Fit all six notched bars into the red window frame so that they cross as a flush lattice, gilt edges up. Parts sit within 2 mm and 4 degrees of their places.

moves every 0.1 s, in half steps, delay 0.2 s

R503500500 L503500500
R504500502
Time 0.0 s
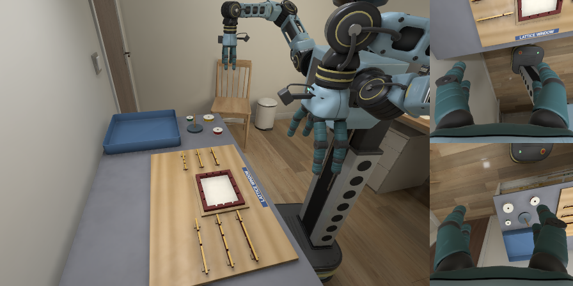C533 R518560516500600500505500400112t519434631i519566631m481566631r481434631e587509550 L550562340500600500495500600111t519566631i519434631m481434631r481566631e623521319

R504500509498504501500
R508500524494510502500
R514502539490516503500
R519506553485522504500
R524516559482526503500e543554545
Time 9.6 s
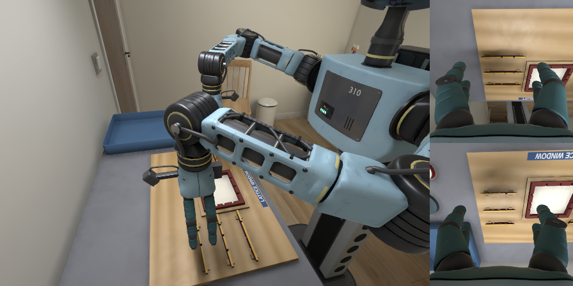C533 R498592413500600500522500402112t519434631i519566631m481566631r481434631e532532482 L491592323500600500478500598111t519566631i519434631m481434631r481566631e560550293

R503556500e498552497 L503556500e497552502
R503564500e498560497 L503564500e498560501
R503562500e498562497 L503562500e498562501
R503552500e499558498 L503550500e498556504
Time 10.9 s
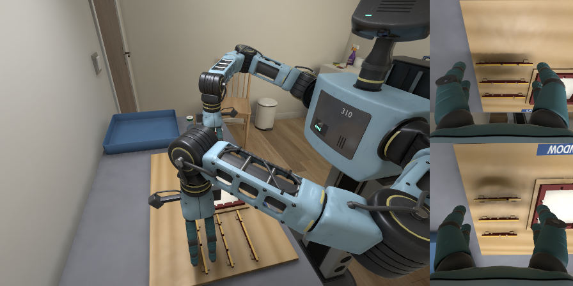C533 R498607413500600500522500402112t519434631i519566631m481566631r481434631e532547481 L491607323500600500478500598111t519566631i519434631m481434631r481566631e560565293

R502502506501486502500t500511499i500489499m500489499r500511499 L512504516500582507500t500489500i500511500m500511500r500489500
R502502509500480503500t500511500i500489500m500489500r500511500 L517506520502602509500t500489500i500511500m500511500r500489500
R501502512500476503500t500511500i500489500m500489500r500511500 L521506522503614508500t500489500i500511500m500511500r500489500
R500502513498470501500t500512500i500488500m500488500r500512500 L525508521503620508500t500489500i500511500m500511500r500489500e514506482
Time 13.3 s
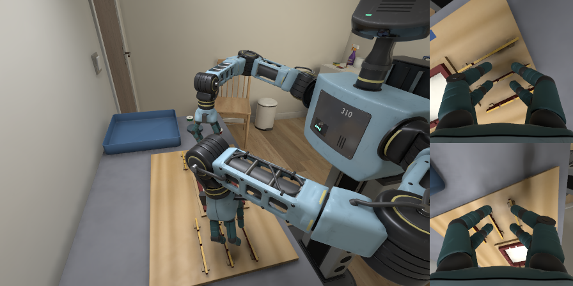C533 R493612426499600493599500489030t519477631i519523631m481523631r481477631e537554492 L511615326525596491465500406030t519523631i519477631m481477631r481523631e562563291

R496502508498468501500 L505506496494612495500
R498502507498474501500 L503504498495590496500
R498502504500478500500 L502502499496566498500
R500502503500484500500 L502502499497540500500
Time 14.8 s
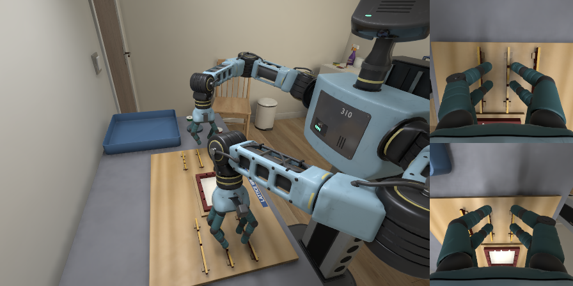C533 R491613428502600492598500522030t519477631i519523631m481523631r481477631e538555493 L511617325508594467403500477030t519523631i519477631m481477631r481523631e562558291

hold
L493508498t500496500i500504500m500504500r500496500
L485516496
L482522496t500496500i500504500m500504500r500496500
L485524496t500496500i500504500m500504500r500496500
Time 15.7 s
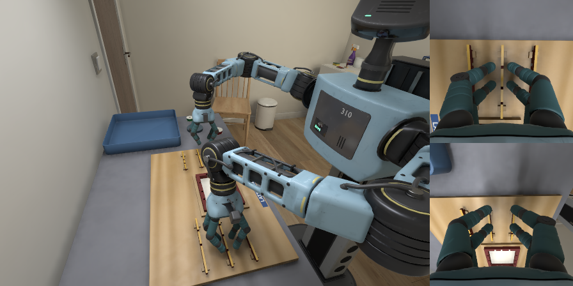C533 R491613428502600492598500522030t519477631i519523631m481523631r481477631e537555493 L507621324508594467403500477015t519516631i519484631m481484631r481516631e561560292

Lt500496500i500504500m500504500r500496500
Lt500496500i500504500m500504500r500496500
Lt500496500i500504500m500504500r500496500
Lt500496500i500504500m500504500r500496500
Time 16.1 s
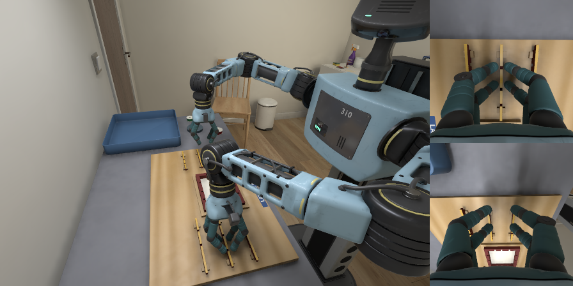C533 R491613428502600492598500522030t519477631i519523631m481523631r481477631e537555493 L507622324508594467403500477007t519511631i519488631m481488631r481512631e561561292

L503496500t500496500i500504500m500504500r500496500
L503492500t500496500i500504500m500499500r500501500
L502488499t500499500i500502500m500501500r500499500
L503482500t500496497i500507496m500509496r500491496
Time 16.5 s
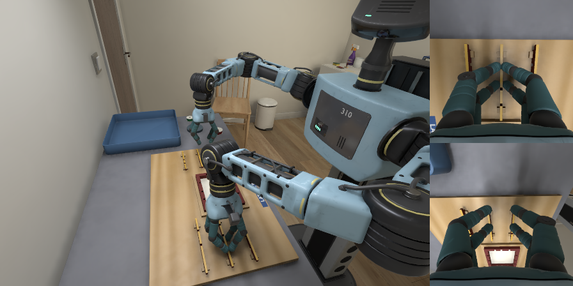C533 R491613428502600492598500522030t519477631i519523631m481523631r481477631e537555493 L507622324508594467403500477000t519507631i519492631m481491631r481510631e561561292

L504474502500494500500t500498499i500504498m500506498r500494498
L506466508500482500500t500497498i500505497m500507497r500493497
L508464521500460500500t500498499i500503498m500504498r500496498e487486520
L511466534500434500500t500498499i500503499e479476533
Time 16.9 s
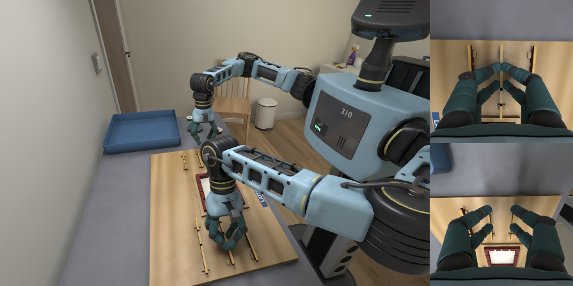C533 R491613428502600492598500522030t519477631i519523631m481523631r481477631e537555493 L508619324509594467403500476000t519506631i519493630m481491631r481509631e561560292

L512472550500410500500e473474545
L515480561500394500500e473482545
L514486566500384500500
L514492569500380500500
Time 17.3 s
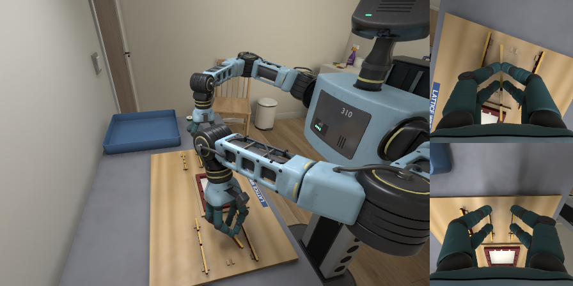C533 R491613428502600492598500522030t519477631i519523631m481523631r481477631e537555493 L510614332522594474424500436000t519506630i519493630m481491631r481509631e557556298

L511496569500378500500
L511498569500378500500e491510512
L508498568500376500500e497506502
L507498570500376500500e502504493
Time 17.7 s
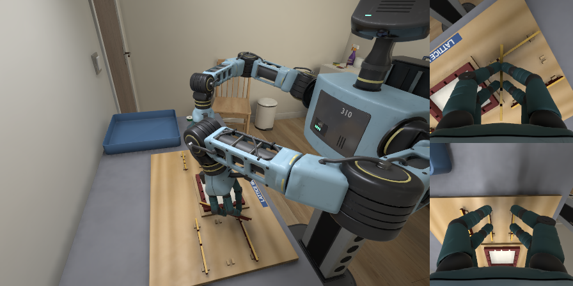C533 R491613428502600492598500522030t519477631i519523631m481523631r481477631e537555493 L512613344533594493481500402000t519506630i519493631m481491631r481509631e555557302

L504498569502376499500
L502498570502378499500
L500498567503378500500
L499500566501376502500
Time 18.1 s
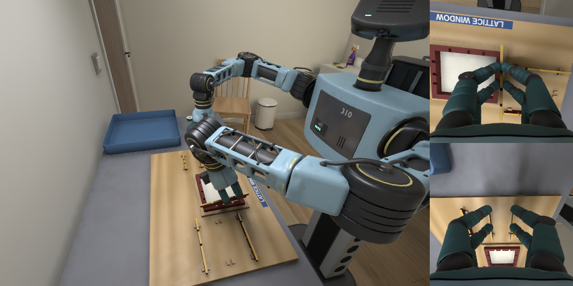C533 R491613428502600492598500522030t519477631i519523631m481523631r481477631e537555493 L512613354531594513540499408000t519506630i519493631m481491631r481509631e555557301

L496500565501376502500
L495500564503378500500
L496504562503382500500e510480490
L496510558503390500500
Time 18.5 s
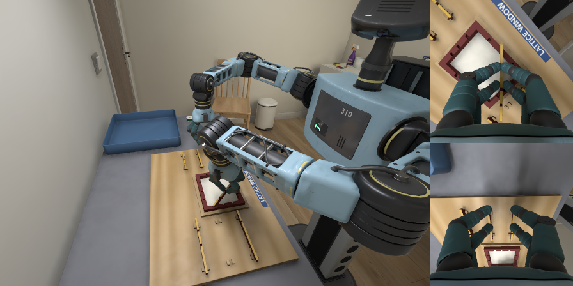C533 R491613428502600492598500522030t519477631i519523631m481523631r481477631e537555493 L511613367513594530593499462000t519506630i519493631m481491631r481509631e558557296

L498514548501412502500
L499516538502436503500
L499514523501462502500
L501512512
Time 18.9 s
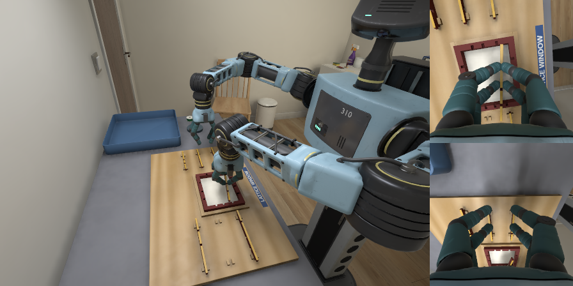C533 R491613428502600492598500522030t519477631i519523631m481523631r481477631e537555493 L510614375497594533599499511000t519506630i519493631m481491631r481509631e558554297

L502508503501492502500
hold
hold
hold
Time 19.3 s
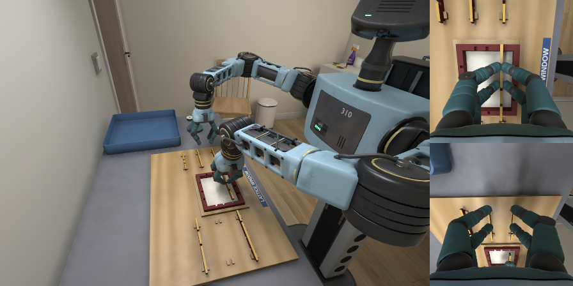C533 R491613428502600492598500522030t519477631i519523631m481523631r481477631e537555493 L509617377493594533597500523000t519506630i519493631m481491631r481509631e558554298

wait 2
L504504499
L506508501
L506508501499500498500
L506508501
